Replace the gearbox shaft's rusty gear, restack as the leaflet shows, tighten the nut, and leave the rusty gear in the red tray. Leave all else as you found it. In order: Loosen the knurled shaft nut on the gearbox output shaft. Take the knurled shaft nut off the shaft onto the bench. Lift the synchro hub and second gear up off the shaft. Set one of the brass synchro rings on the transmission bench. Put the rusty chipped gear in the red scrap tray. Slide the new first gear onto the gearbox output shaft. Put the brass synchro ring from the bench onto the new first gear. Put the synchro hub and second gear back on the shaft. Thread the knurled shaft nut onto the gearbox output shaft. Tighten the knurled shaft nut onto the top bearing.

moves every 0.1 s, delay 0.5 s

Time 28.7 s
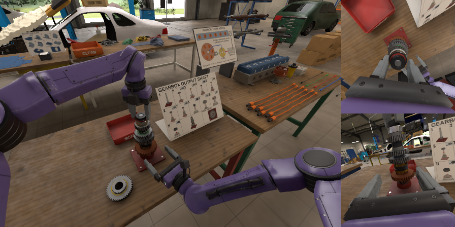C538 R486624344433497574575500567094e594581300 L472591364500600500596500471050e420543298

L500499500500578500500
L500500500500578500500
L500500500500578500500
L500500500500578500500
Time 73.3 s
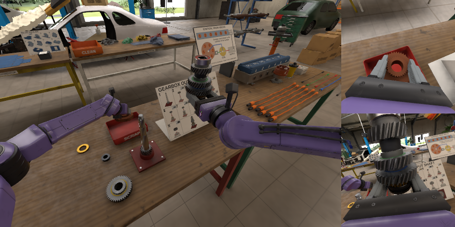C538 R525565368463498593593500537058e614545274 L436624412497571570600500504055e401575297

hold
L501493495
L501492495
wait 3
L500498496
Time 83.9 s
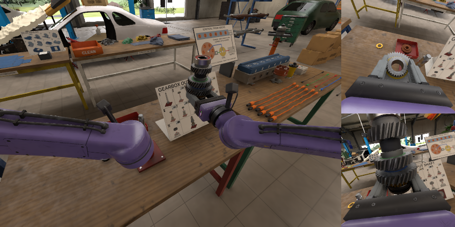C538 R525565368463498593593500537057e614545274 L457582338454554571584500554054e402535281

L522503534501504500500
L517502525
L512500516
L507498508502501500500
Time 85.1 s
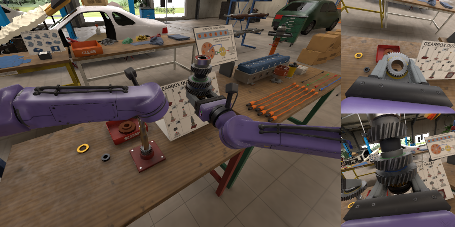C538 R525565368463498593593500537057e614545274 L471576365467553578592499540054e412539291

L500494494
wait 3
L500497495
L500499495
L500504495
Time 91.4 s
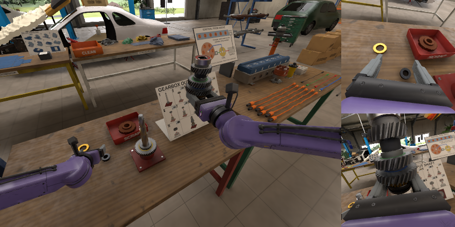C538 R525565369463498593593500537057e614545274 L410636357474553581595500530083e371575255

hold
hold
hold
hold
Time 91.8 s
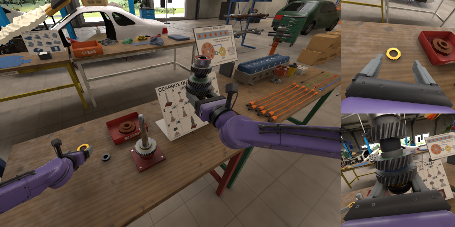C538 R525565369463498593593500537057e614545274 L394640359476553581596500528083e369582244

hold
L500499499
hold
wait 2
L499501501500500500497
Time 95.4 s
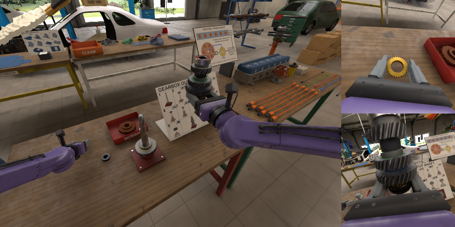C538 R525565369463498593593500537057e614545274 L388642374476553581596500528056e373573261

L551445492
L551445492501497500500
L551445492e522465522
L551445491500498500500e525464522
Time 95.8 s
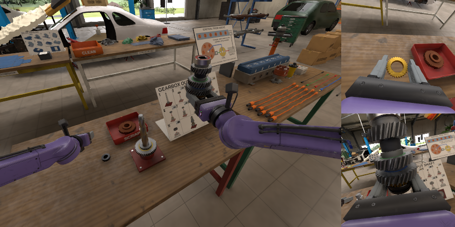C538 R525565369463498593593500537057e614545274 L400626373475553581595500530056e373569260

L551444491500498500500
L551445491500497500500
L551447491
L551452491500498500500
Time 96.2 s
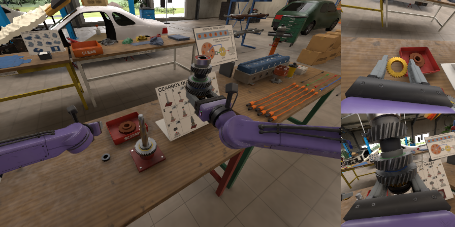C538 R525565369463498593593500537057e614545274 L416609371472553580594500533056e377559266

L551461491500498500500
L551471491
L551484491501498500500
L551495491
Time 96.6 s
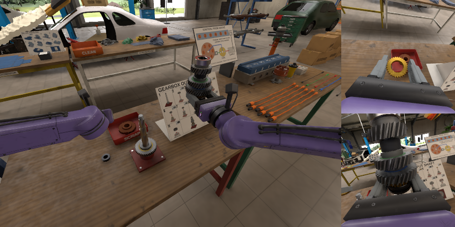C538 R525565369463498593593500537057e614545274 L433592369470553579594500535056e385547272

L547502492501499500500
L541504493
L531504494
L522503494
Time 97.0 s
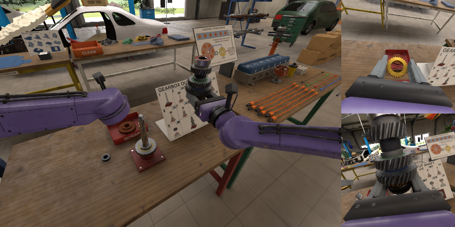C538 R525565369463498593593500537057e614545274 L449579367468553578593500538056e398536278

L513501495
hold
hold
hold
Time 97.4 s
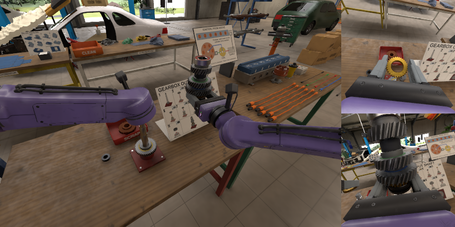C538 R525565368463498593593500537057e614545274 L465579366466553578592500539056e410531284

hold
hold
hold
L499497496
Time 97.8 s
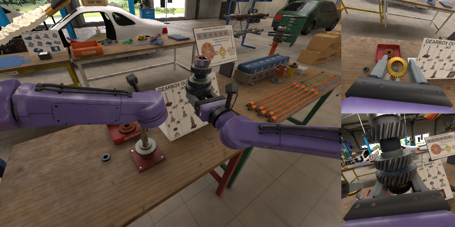C538 R525565368463498593593500537057e614545274 L471580365467553578592500539056e416531287

hold
L499497496500499500500
L499498497
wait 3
L500499497
L500502497
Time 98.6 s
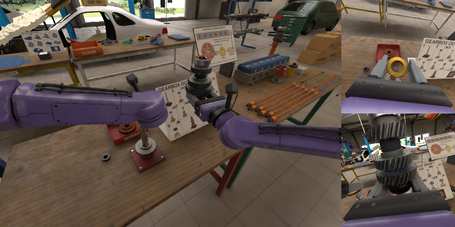C538 R525565368463498593593500537057e614545274 L471580365466553578592500540056e416531286

L500506497
L499512497
L499521497
L499531497
L499541497
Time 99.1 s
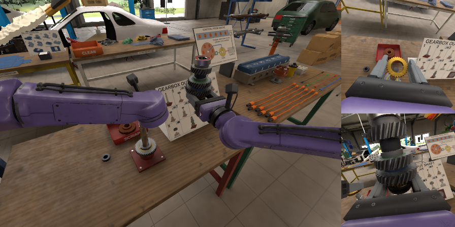C538 R525565368463498593593500537057e614545274 L471580365466553578592500540056e416531287

L500548497
L499551497
L500552497
L500553497
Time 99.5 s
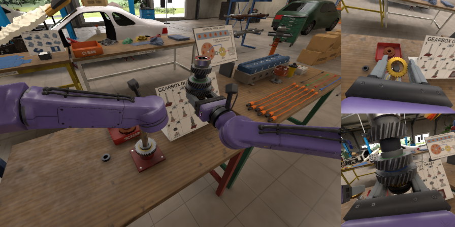C538 R525565368463498593593500537057e614545274 L471585365466553578592500540056e416532288

L500552497
L500549497
L500544497
L500536497
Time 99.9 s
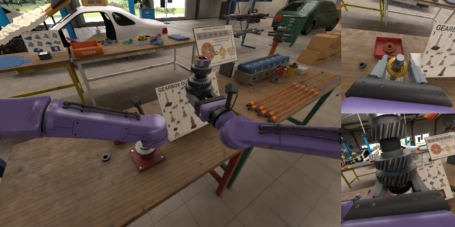C538 R525565368463498593593500537057e614545274 L471601365466553578592500540056e418537293

L500527497
L499517497
L499510498
hold
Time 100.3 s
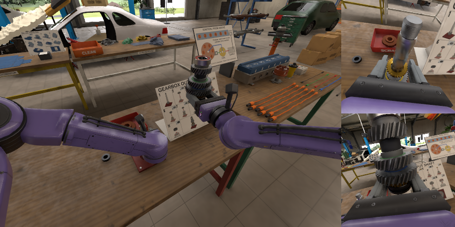C538 R525565368463498593593500537057e614545274 L471618365466553578592500540056e421544299

hold
L500499497
hold
hold
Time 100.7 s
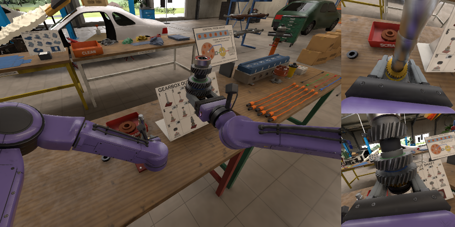C538 R525565368463498593593500537057e614545274 L471628365466553578592500540056e424550302

R497494497 L500499497500500500518
R494495497
R489496497502498501500
R484497496502497500500
R478497496502496500500 L501495493
R472498496501495500500 L504491487
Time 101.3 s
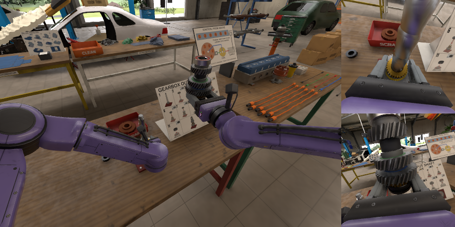C538 R525565369463498593593500537057e614545274 L471629365466553578592500540056e424551303

R465500495501493501500 L508483477
R459501494502492501500 L510478468499501500500
R455502494502492501500 L506477465496503499500
R453502493502491501500 L496481468492505499500
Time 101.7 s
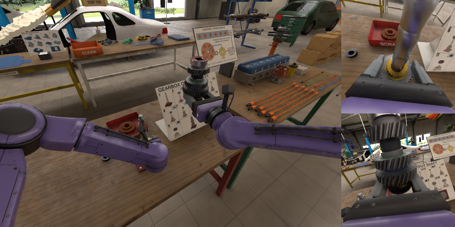C538 R521566368461497592592500539057e613545276 L471629365466553578592500540074e424551303

R452503494502491500500 L480488477486507499500
R451503493502491500500 L466496486480510498497
R451503494502491500500 L456502493476513497500
R452503494501491501500e470504518 L450506497473514496500
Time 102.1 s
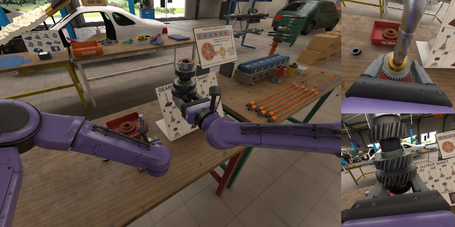C538 R510568368455497589589500545057e608545281 L474624358467554578592500539074e425548301

R454502494501491501500 L448508498472515496500
R459502494501492501500 L447509500472514496500
R465500494502493502500 L449509502473514497500
R470499495502494502500 L451511503475513497500
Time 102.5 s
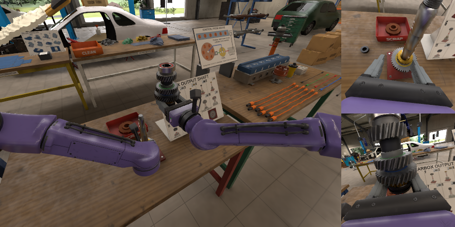C538 R495571367446497584584499554057e599546288 L468621352474566570595505531071e413544296

R476498496 L454512506476513497500
R481498496501497501500 L456514507477511497500
R486496496501498501500 L459515509478510497500
R492495496501498501500 L462515509479509497500
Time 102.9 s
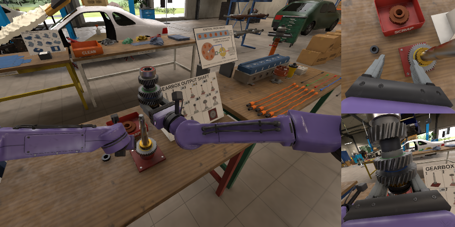C538 R480573366438498579579499562057e590547294 L451624352487586549599507513071e392551283

R496494497 L468513508482508498500
L473511507485507498500
L481507504490505499500
L487504502494503500500
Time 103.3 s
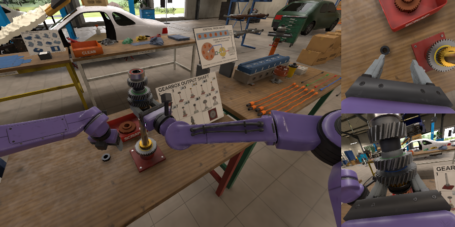C538 R472575365434497575575499566057e584550297 L436629354496597525600505498071e385555277

L493501500497502500500
hold
R501494497
hold
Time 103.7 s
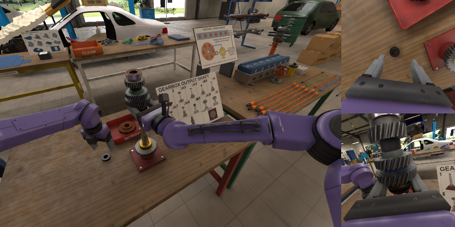C538 R470575365433497574575500567057e582550298 L425634357500600504599500488071e387557281

hold
hold
hold
R502493497 L502498498
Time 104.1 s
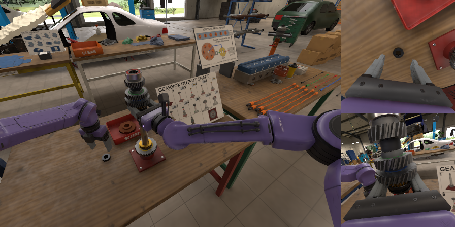C538 R470575365433497575575500567057e582550298 L422635358501600500599499486071e389558283

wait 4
R500495497 L500501498500500500497
R501496498 L500504498500500500494
R501498498 L501511498
R501500498 L501518498501500500496
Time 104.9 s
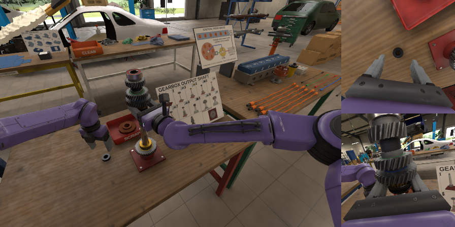C538 R470575365433497575575500567057e582550298 L422635358500600500599500486071e389558283

R501502497 L501523497
R500505497 L500526497501500501496
R500511497 L500526497
R500517497 L500525497
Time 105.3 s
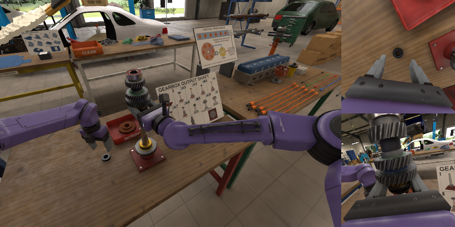C538 R470575365433497574575500567057e583550298 L422636358501600500599499486065e389558284

R500525498 L501522497
R500530498 L501518497
R500534498 L501513498
R501536497 L500508498
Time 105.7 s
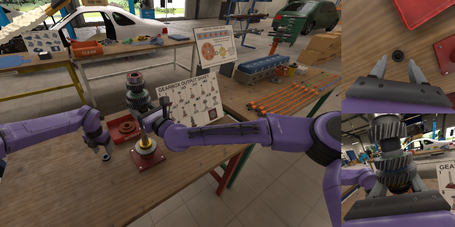C538 R470578365433497575575500567057e583552298 L422644358500600500599500486057e389561285

R501537497e496524506
R501538497e493525506
R500536497
R500534497
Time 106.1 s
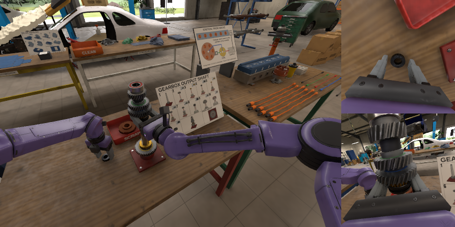C538 R470588365433497574575500567057e582558300 L423651358500600500599500486057e390564286

R500530497
R500526497
R500522497 L501498498
R500519498
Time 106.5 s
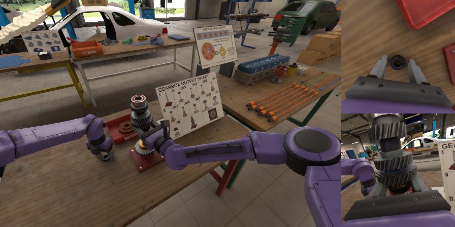C538 R470602365433497575575500567057e580566303 L422653358500600500599500486057e390565287

R500516497
R501514497
R501512497
R501512497
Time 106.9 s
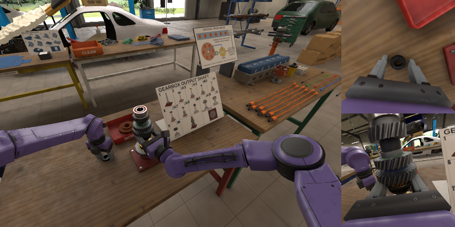C538 R470613365433497574575500567057e578574304 L422653358500600500599500486057e390565287

R500508498
R500504498
R501500497
hold
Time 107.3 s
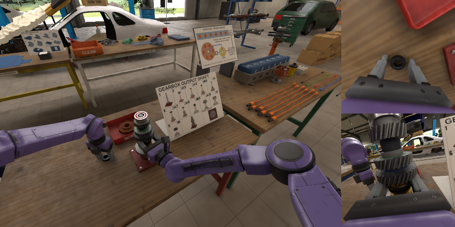C538 R470620365433497575575500567057e577579304 L423653358500600500599500486057e390565287

hold
hold
hold
hold
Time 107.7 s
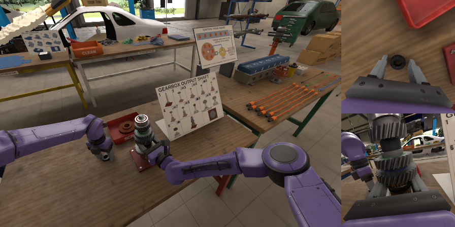C538 R470624366433497574575500567057e576582305 L422653358500600500599500486057e390565287

hold
L500499500
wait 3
R500496499
L500499499
hold
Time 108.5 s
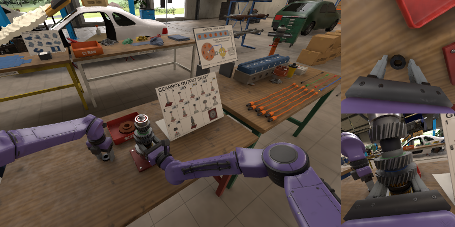C538 R470624366433497574575500567057e576582305 L422653358500600500599500486057e390565287

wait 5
R500496499501500501528 L500499499500500500460
R500499498500500500500 L500499499500500500460
L500499499500500500460
R500500498 L501498499500500500490
L501498499500500500490
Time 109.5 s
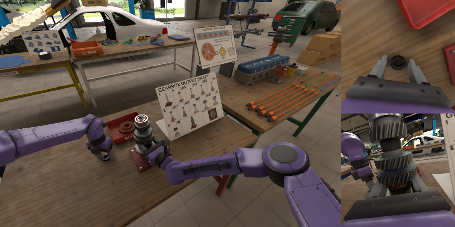C538 R470624366433497574575500567057e576582305 L422653358500600500599500486057e390565288

L501499499500500500490
L500499499
R502502495
R506504490
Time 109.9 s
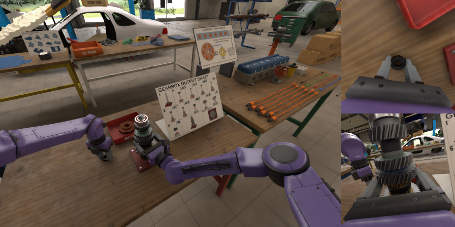C538 R470624366433497575575499567085e576582305 L422653358500600500599500486038e390565288

R514505481 L500496499
R523504472 L500493499
R530503467 L501486499
R533502464500500500504 L501479500500499500500
R533502463 L503470500500494500500
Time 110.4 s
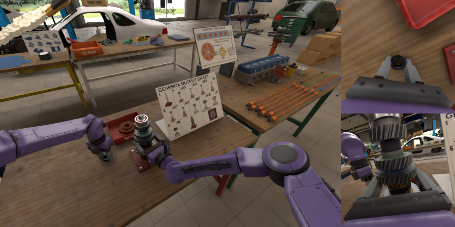C538 R470624366433497575575499567086e576582305 L422653358500600500599500486038e390565288

R531501464500500500504 L505463500500486500500
R528500468 L510457501500476500500
R526500471 L514453501500466500500
R522500476 L517451502500458500500
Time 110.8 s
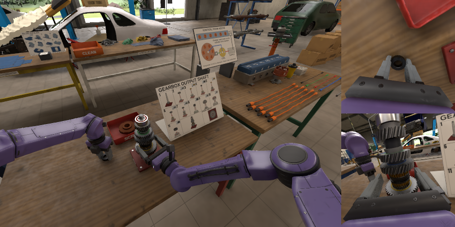C538 R476625359433497575575500567085e582582304 L422652358500600500599500486038e390564288

R518500480 L519449501500453500500
R513499485 L520448501500450500500
R509500490 L521448502500449499500
R505500494 L521448502500449499500
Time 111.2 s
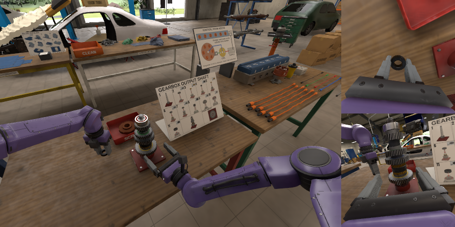C538 R486625347433497575575500567093e593580300 L424641359500600501600500498038e390560286

L521448502499449500500
R501500499 L521448501499449500500
L521448501499449500500
L521448501500449500500
